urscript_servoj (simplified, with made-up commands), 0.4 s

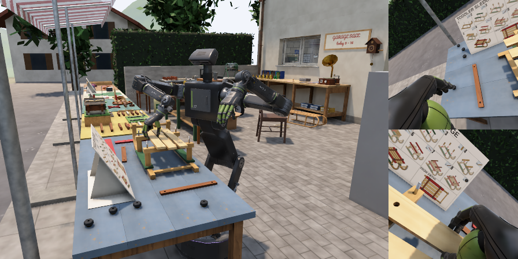R joints 106 20 -110 113 66 -91 123, 464 -71 161, 1 -1 -100, 87 -48 1, 39, tips 14 16 124, 24 71 125, 6 71 125, -10 42 56, -22 42 51. L joints 18 83 16 122 86 -89 26, 383 385 311, 0 0 -100, -100 9 0, 96, tips 15 12 123, 21 -106 124, 4 -106 125, -13 -107 122, -28 -104 102. Torso joints 453. Base. Camera 1470 1064 592, -75 -61 -25, -63 78 0
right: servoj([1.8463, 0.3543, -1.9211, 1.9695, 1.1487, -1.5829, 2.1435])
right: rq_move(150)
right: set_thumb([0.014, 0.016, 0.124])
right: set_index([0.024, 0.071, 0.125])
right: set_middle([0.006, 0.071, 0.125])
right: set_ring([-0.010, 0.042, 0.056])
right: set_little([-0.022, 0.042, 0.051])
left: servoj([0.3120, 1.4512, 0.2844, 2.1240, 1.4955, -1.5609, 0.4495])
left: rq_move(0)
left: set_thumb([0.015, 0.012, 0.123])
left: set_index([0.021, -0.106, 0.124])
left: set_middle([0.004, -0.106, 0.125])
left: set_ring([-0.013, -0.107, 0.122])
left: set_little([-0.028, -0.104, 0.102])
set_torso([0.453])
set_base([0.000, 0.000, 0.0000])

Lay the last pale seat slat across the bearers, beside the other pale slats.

right: servoj([1.8340, 0.3518, -1.9281, 1.9689, 1.1343, -1.5795, 2.1512])
right: rq_move(189)
right: set_thumb([0.018, 0.060, 0.108])
right: set_index([0.021, 0.048, 0.118])
right: set_middle([0.006, 0.050, 0.117])
right: set_ring([-0.010, 0.043, 0.056])
right: set_little([-0.021, 0.041, 0.051])
set_base([0.000, 0.000, -0.0002])
